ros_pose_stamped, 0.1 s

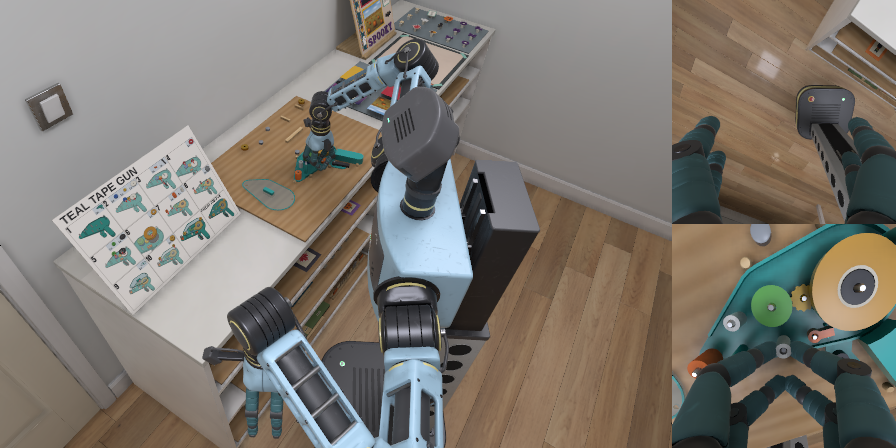R 262 -530 40, 0 0 -100, -82 -57 0, 8, tips 18 -12 130, 19 12 130, -19 7 130, -19 -4 130. L 302 329 297, 0 0 -100, 0 -100 0, 112, tips 19 66 131, 19 -66 131, -19 -66 131, -19 66 131. Base. Camera 227 640 1064, -2 -66 -75, -100 -3 6
right_pose: {position: {x: 0.2624, y: -0.5304, z: 0.0402}, orientation: {x: 0.887, y: -0.463, z: 0.002, w: 0.001}}
right_gripper: {position: 0.0079}
right_thumb: {thumb_x: 0.0184, thumb_y: -0.0124, thumb_z: 0.1302}
right_index: {index_x: 0.0186, index_y: 0.0117, index_z: 0.1303}
right_middle: {middle_x: -0.0186, middle_y: 0.0067, middle_z: 0.1302}
right_ring: {ring_x: -0.0186, ring_y: -0.0043, ring_z: 0.1304}
left_pose: {position: {x: 0.3023, y: 0.3294, z: 0.2972}, orientation: {x: -1.000, y: 0.000, z: 0.001, w: 0.000}}
left_gripper: {position: 0.1117}
left_thumb: {thumb_x: 0.0186, thumb_y: 0.0661, thumb_z: 0.1310}
left_index: {index_x: 0.0186, index_y: -0.0661, index_z: 0.1311}
left_middle: {middle_x: -0.0186, middle_y: -0.0661, middle_z: 0.1311}
left_ring: {ring_x: -0.0186, ring_y: 0.0661, ring_z: 0.1310}
base: {forward: 0.0000, left: 0.0000, turn_left: 0.000}

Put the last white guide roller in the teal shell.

right_pose: {position: {x: 0.2621, y: -0.5311, z: 0.0348}, orientation: {x: 0.887, y: -0.463, z: 0.003, w: 0.001}}
right_gripper: {position: 0.0000}
right_thumb: {thumb_x: 0.0185, thumb_y: -0.0037, thumb_z: 0.1268}
right_index: {index_x: 0.0186, index_y: -0.0016, index_z: 0.1244}
right_middle: {middle_x: -0.0186, middle_y: -0.0059, middle_z: 0.1236}
right_ring: {ring_x: -0.0186, ring_y: 0.0098, ring_z: 0.1229}
left_pose: {position: {x: 0.3024, y: 0.3293, z: 0.2972}, orientation: {x: -1.000, y: 0.000, z: 0.001, w: 0.000}}
base: {forward: -0.0001, left: -0.0001, turn_left: 0.000}
